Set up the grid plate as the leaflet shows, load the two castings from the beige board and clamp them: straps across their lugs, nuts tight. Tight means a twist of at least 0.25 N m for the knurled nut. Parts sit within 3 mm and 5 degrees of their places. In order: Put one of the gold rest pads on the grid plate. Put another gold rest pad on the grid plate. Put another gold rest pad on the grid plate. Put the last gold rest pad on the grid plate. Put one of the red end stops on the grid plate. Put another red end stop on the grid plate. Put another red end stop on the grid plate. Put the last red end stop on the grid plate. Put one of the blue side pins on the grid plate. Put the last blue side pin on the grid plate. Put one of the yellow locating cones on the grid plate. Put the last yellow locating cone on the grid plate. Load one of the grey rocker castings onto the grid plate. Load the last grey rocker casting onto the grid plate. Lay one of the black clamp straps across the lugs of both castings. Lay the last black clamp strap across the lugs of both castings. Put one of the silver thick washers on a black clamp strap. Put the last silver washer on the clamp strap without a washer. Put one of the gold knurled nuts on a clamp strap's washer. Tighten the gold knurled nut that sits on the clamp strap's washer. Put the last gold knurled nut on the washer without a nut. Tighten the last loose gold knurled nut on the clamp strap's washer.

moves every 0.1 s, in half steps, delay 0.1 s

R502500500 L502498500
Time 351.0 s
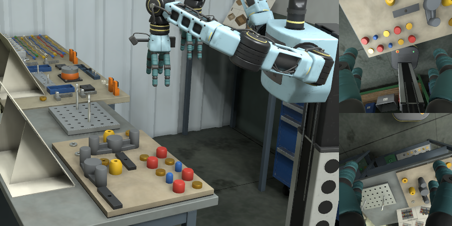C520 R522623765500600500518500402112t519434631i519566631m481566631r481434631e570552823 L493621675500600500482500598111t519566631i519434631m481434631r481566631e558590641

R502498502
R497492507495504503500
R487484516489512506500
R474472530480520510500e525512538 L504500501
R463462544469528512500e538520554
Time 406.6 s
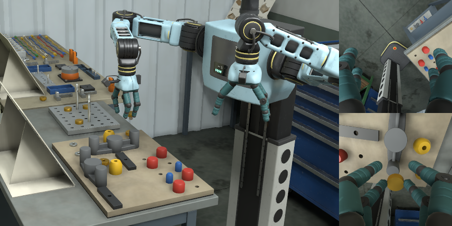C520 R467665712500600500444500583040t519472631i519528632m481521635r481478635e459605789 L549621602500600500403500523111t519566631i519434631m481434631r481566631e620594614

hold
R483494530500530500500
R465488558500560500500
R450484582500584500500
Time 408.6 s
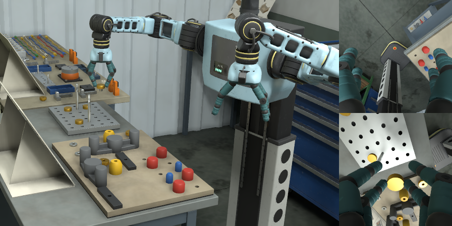C520 R438661775500600499600500499039t519472631i519528632m481521635r481478635e493614828 L549621603500600500403500523111t519566631i519434631m481434631r481566631e620594614

R494608524501530501500e510506504
R499614510501516501500
R502612504
R504596501
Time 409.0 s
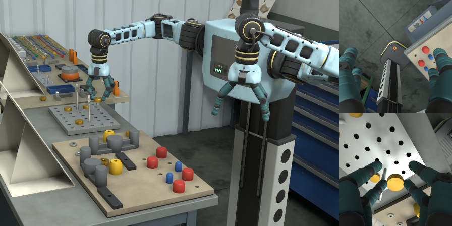C520 R436678778501600500599499485039t519472631i519528632m481521635r481478635e494614828 L549621603500600500403500523111t519566631i519434631m481434631r481566631e620594614

R504574501
R503546500
hold
R503508500
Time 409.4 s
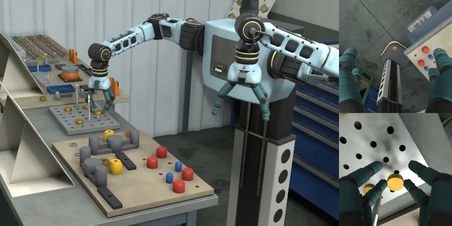C520 R437688779500600500599500485039t519472631i519528632m481521635r481478635e492614827 L549621603500600500403500523111t519566631i519434631m481434631r481566631e620594614

hold
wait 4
R501498499
R503498497
hold
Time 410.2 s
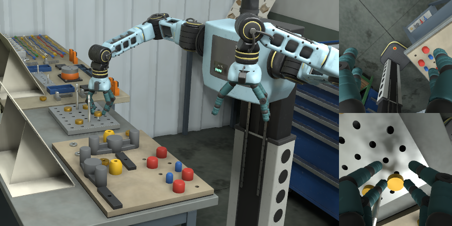C520 R437688778500600500599500485039t519472631i519528632m481521635r481478635e492614827 L549621603500600500403500523111t519566631i519434631m481434631r481566631e620594614

hold
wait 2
R504500501
R506502503
R506504503
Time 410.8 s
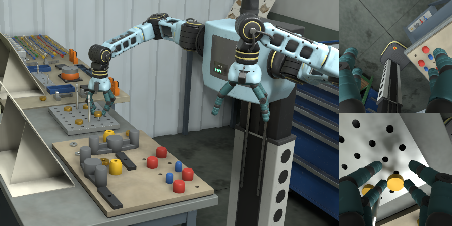C520 R437688778500600500599500485039t519472631i519528632m481521635r481478635e492614827 L549621603500600500403500523111t519566631i519434631m481434631r481566631e620594614

R504506504
R504510504
R504516504
R504524501
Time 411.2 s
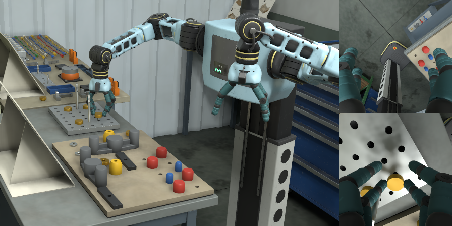C520 R437690778500600500599500485039t519472631i519528632m481521635r481478635e493613827 L549621603500600500403500523111t519566631i519434631m481434631r481566631e620594614

R503526500
R503520500
hold
R504504501
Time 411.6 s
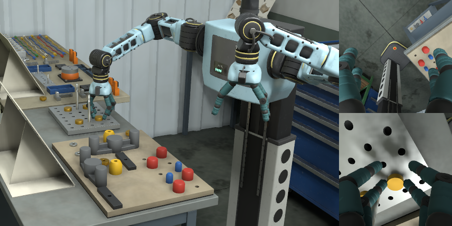C520 R437694779500600500599500485039t519472631i519528632m481521635r481478635e491613827 L549621603500600500403500523111t519566631i519434631m481434631r481566631e620594614

hold
hold
hold
R503498500500498500500m500492498r500509498
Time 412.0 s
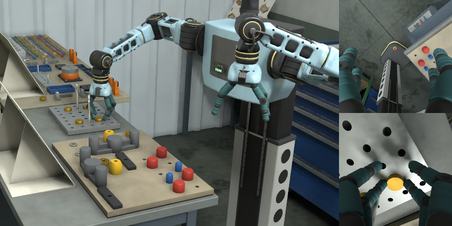C520 R438694779500600500599500485039t519472631i519528632m481521635r481478635e492613827 L549621603500600500403500523111t519566631i519434631m481434631r481566631e620594614

Rm500497499r500503499
Rt500499500i500501500m500501500r500499500
R501496499t500496500i500504500m500503500r500497500
R501480499t500494500i500506500m500505499r500495499e506508503
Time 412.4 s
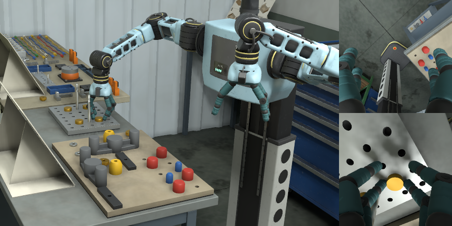C520 R438694779500600500599500486040t519472631i519528632m481522635r481476635e492613827 L549621603500600500403500523111t519566631i519434631m481434631r481566631e620594614

R500456500t500498500i500502500m500512497r500489496
R501424501500502500500t500503500i500497500m500507497r500494497
R501396501m500503498r500499498
R503372497500500500500t500503500m500498499r500503499
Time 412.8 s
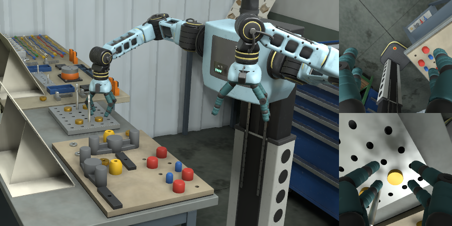C520 R437687779500600500599500485044t519470631i519530632m481530632r481468632e494614828 L549621603500600500403500523111t519566631i519434631m481434631r481566631e620594614

R505358489m500498499r500503499e504504501
R508356471500496500500m500498499r500503499e487504493
R511364450501494499500
R517394417501492499500
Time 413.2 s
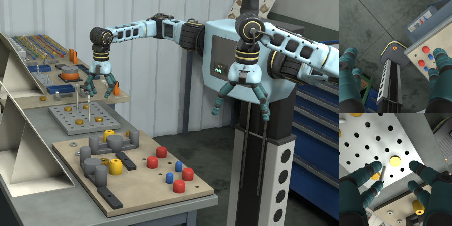C520 R438666776499600500599501486040t519472631i519528632m481528631r481472631e494614828 L549621603500600500403500523111t519566631i519434631m481434631r481566631e620594614

R521430388500490497500
R527472366500490497500
R532504357499488499500
R541526357500490500500
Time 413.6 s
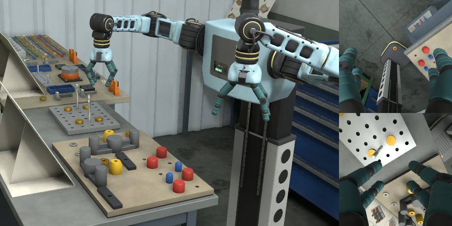C520 R440655759500600500600500491040t519472631i519528632m481528631r481472631e482611820 L549621603500600500403500523111t519566631i519434631m481434631r481566631e620594614

R549538357499490499500
R561542362497490500500
R571544366497490500500
R582544374497488500500
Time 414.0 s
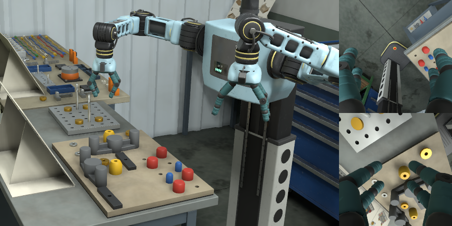C520 R447661738500600501600500497040t519472631i519528632m481528631r481472631e469608808 L549621603500600500403500523111t519566631i519434631m481434631r481566631e620594614

R592544381497488500500e440492400 Le497500500
R604546389497488500500e446492397
R613544397499490499500
R623544410499490499500
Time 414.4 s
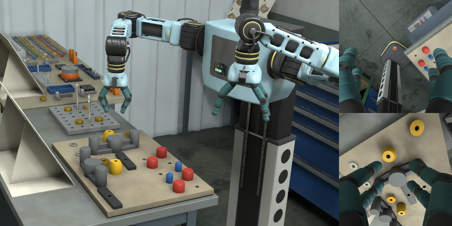C520 R461668719499600501600501503040t519472631i519528632m481528631r481472631e460607793 L549621603500600500403500523111t519566631i519434631m481434631r481566631e620594614

R628544420499490499500
R635544429497490497500
R637544436497490497500
R631546445497492497500e491520381
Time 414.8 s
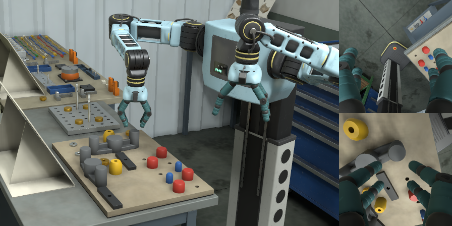C520 R480675706499600501600501508040t519472631i519528632m481528631r481472631e455609775 L550621602500600500403500523111t519566631i519434631m481434631r481566631e620593614

R617548454e499522387
R588548468499496499500e503520412
R557546480
R531534491
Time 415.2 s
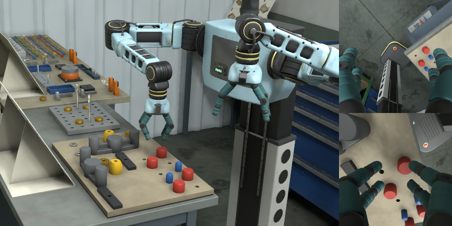C520 R496682698499600501599500511040t519472631i519528632m481528631r481472631e455612759 L550621602500600500403500523111t519566631i519434631m481434631r481566631e620594614

hold
hold
hold
hold
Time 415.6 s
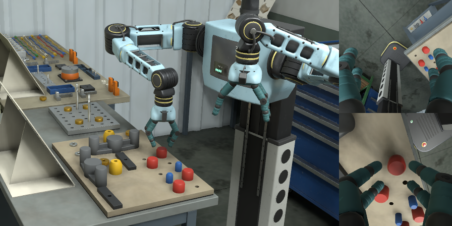C520 R499685697500600501599500511040t519472631i519528632m481528631r481472631e455613757 L550621602500600500403500523111t519566631i519434631m481434631r481566631e620594614

hold
hold
hold
R499500504
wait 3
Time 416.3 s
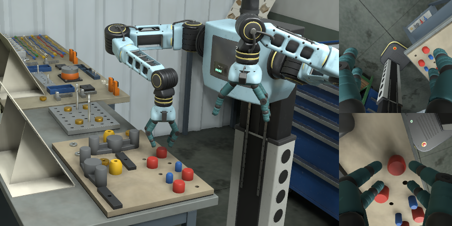C520 R499685698500600501599500511040t519472631i519528632m481528631r481472631e455613758 L550621602500600500403500523111t519566631i519434631m481434631r481566631e620594614

hold
R503510506t500503500i500496499m500497500r500503500
R504522507t500508498i500488497m500489498r500511498
R504536507t500503499i500495499m500496499r500504499
R503544506t500509498i500487497m500488497r500512497
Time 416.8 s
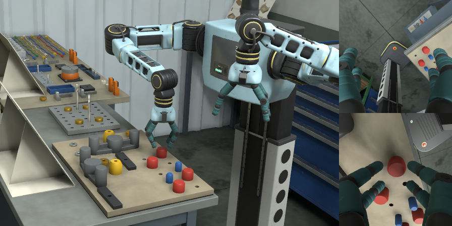C520 R499687698500600501599500511029t519477630i519522630m481522630r481478630e455614758 L550621602500600500403500523111t519566631i519434631m481434631r481566631e620594614

R502542504t500500501i500502501m500502501r500498501
R502536504i500504501
hold
hold
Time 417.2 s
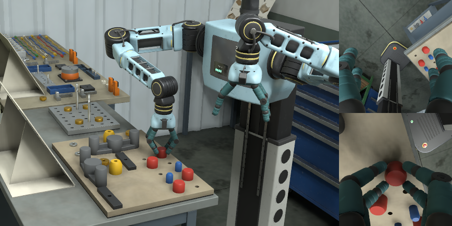C520 R499694698500600501599500511027t519478631i519521630m481522631r481478631e456617757 L550621602500600500403500523111t519566631i519434631m481434631r481566631e620594614

R500504503t500499500
hold
hold
hold
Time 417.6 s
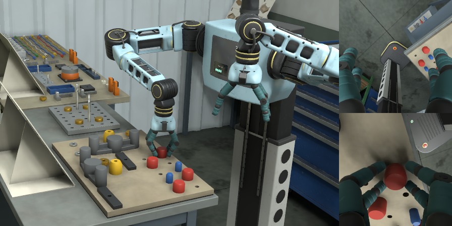C520 R499695698500600501599500511030t519477631i519523631m481523631r481477631e456618757 L550621602500600500403500523111t519566631i519434631m481434631r481566631e620594614

Rt500506500i500495500m500494500r500506500
R501498501499502501500t500512500i500489500m500488500r500512500
Rt500504500i500496500m500496500r500504500
Rt500504498i500493498m500493497r500507497
R500500503t500508495i500487494m500485493r500515493
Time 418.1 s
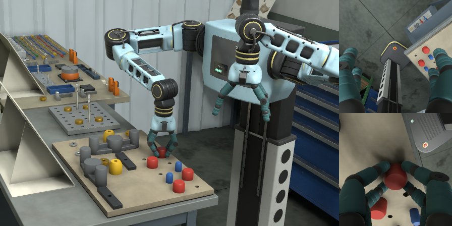C520 R499694698500600500599500510017t519483631i519517631m481518632r481482632e456618757 L550621602500600500403500523111t519566631i519434631m481434631r481566631e620594614

Rt500509496i500486494m500484493r500516493
hold
R500496503
R501484501m500486495
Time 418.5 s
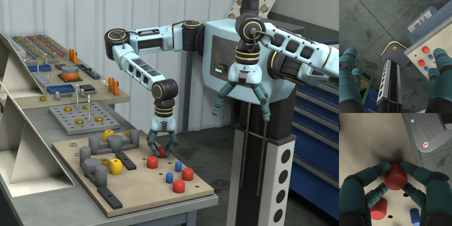C520 R499695698500600500599500510013t519486630i519515630m481516630r481484630e456618757 L550621602500600500403500523111t519566631i519434631m481434631r481566631e620594614

R501472501500498500500
R501460501
R500450503
R496432504499502499500i500487494m500485494r500515494
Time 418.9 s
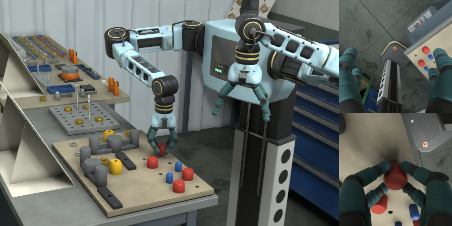C520 R499690698500600500599500511013t519486630i519515630m481515630r481484630e455616758 L550621602500600500403500523111t519566631i519434631m481434631r481566631e620594614

R486414509500506500500t500509496i500484493m500483492r500518492e495456523
R464400518500512500500t500511496i500482492m500481491r500520491e494450550 Le499502499
R439394530500520500500t499511495i500481491m500480490r500521490e497450574 Le496502499
R411408542500526500500m500480491e502460600
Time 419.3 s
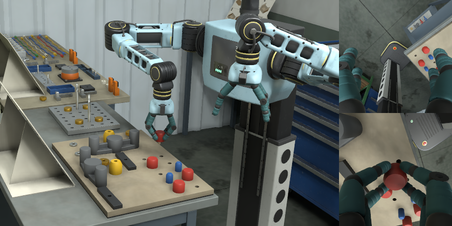C520 R495676700500600500600500506012t519486629i519514629m481515630r481485630e455609764 L550621602500600500403500523111t519566631i519434631m481434631r481566631e620594614

R388428552500532500500t499511496
R375452561501534499500
R368468568501536499500
R367478575501538501500
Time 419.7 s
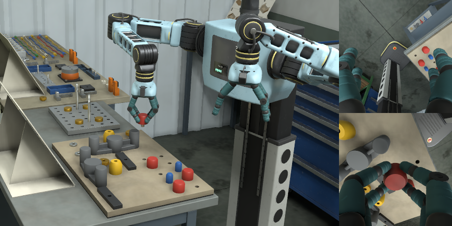C520 R477667708501600500599499489012t519486629i519514629m481515630r481485630e457606782 L550621603500600500403500523111t519566631i519434631m481434631r481566631e620594614

R368482582501538501500
R373484589501538501500
R376486594501536501500
R380486601501536501500
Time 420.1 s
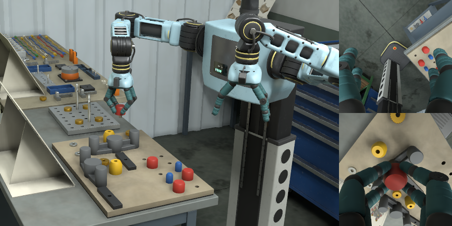C520 R457664721501600500595499470011t519486629i519514629m481515630r481485630e462607798 L549621603500600500403500523111t519566631i519434631m481434631r481566631e620594614

R386486607501538501500
R392486612501538501500
R396486616501538501500
R400486621501538501500
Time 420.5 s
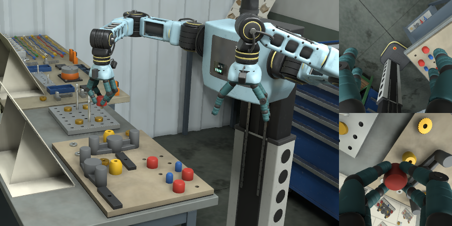C520 R440662737501600500588499452011t519487629i519514629m481515630r481485630e469608808 L549621603500600500403500523111t519566631i519434631m481434631r481566631e620594614

R403488623501538501500
R408488627501536501500
R412488632501536501500
R416488633503536503500
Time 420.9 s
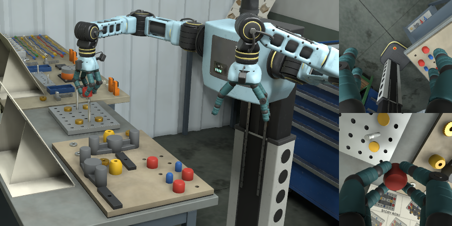C520 R427661754501600499578499438011t519487629i519514629m481515630r481485630e474609813 L549621603500600500403500523111t519566631i519434631m481434631r481566631e620594614

R421488634503538503500e520506519
R424488637503538503500e515508514
R426490637501538501500
R428500638501538501500
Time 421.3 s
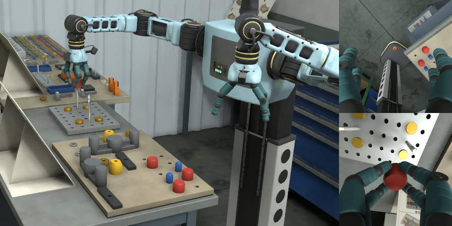C520 R413659777501600499563499422011t519487629i519513629m481515630r481485630e478610817 L549621603500600500403500523111t519566631i519434631m481434631r481566631e620594614

R432512637501536501500
R439534626501530501500
R446554613503524503500
R458574592503516503500
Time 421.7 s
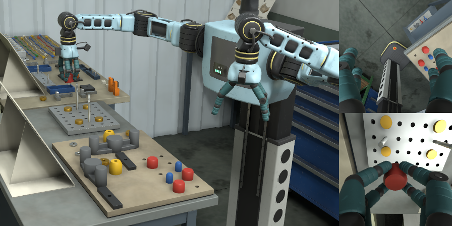C520 R403664796501600499548498413010t519487629i519513629m481515630r481485630e476610816 L549621603500600500403500523111t519566631i519434631m481434631r481566631e620594614

R467588570
R479598552
R487600534
R494588521e480506478
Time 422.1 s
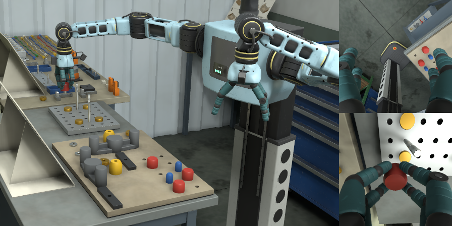C520 R398678805501600499545499411010t519487629i519513629m481515630r481485630e473611813 L549621603500600500403500523111t519566631i519434631m481434631r481566631e620594614

R498570511e484504482
R502542507e490502488
Re496502493
hold
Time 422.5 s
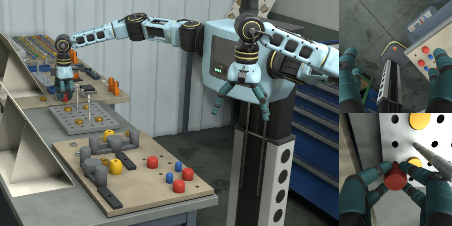C520 R397687807500600500545500411010t519487629i519513629m481515630r481485630e471612811 L549621603500600500403500523111t519566631i519434631m481434631r481566631e620594614

R504500501
hold
hold
hold
hold
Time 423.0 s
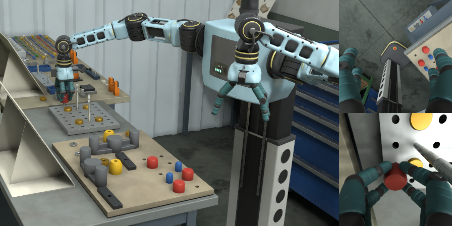C520 R397688807500600500545500411010t519487629i519513629m481515630r481485630e471612811 L549621603500600500403500523111t519566631i519434631m481434631r481566631e620594614

R504494498
R506494497
hold
hold
hold
